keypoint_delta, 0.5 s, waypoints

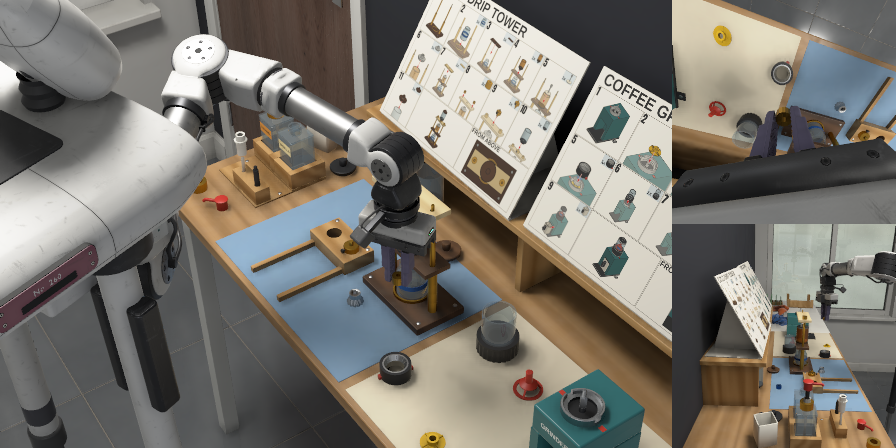R 40 1122 1266, 0 100 -1, -89 0 46, 18. Camera 1329, -3 62 78, 100 5 0

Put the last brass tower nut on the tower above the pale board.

R538430563487500524515500480
